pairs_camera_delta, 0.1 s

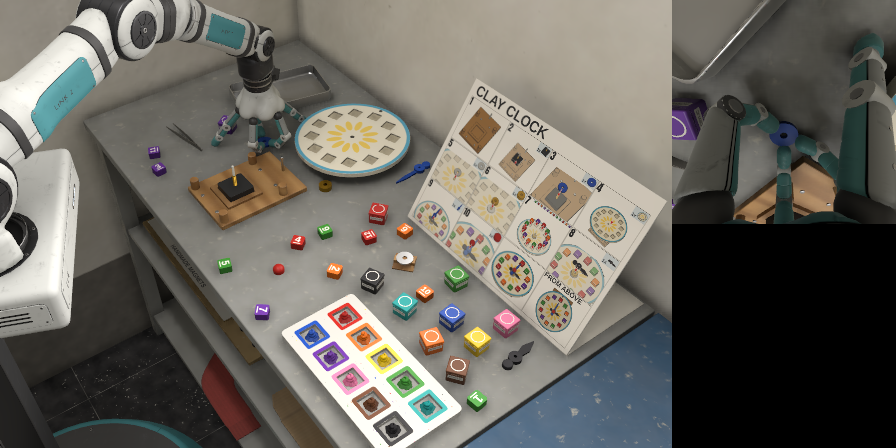R -159 -182 1735, 3 73 69, 34 64 -69, 28, tips 0 -23 133, 105 -34 136, 13 17 133, -12 17 133, -103 -34 137. Base. Camera 1838, -3 -73 -69

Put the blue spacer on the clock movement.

position x=+0 y=-4 z=-4 rotation rx=-0.1 ry=+0.0 rz=+0.0 grip=-15 thumb thumb_x=+0 thumb_y=+3 thumb_z=-2 index index_x=-2 index_y=+1 index_z=+1 middle middle_x=-2 middle_y=-2 middle_z=-2 ring ring_x=+2 ring_y=-2 ring_z=-2 little little_x=+2 little_y=+1 little_z=+1
